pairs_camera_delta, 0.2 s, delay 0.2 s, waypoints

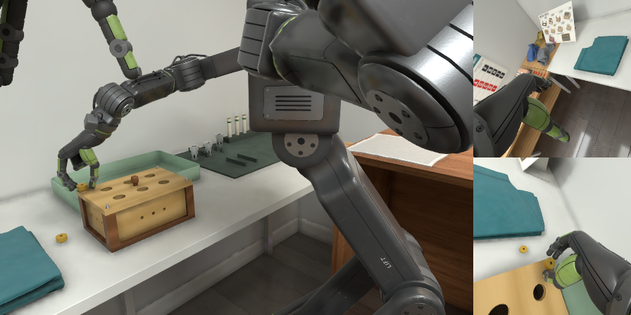R -372 64 833, 3 95 31, -100 3 2, 30, tips 14 24 124, 24 69 125, 6 70 125, -10 42 57, -22 40 53. L -159 -82 321, 4 95 31, 99 -8 10, 96, tips 15 12 123, 21 -106 124, 4 -106 125, -13 -107 122, -28 -104 102. Base. Camera 1192, -3 -95 -31

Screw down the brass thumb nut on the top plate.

R: position x=+0 y=-1 z=+1 rotation rx=-1.5 ry=-37.6 rz=-12.7 grip=+1 thumb thumb_x=+0 thumb_y=+0 thumb_z=+0 index index_x=+0 index_y=+1 index_z=+0 middle middle_x=+1 middle_y=+0 middle_z=+0 ring ring_x=+0 ring_y=-2 ring_z=+9 little little_x=+1 little_y=-2 little_z=+6 | L: position x=+0 y=+0 z=+0 rotation rx=-0.1 ry=-0.1 rz=+0.1 | base forward=+0 left=+0 turn_left=+0.0
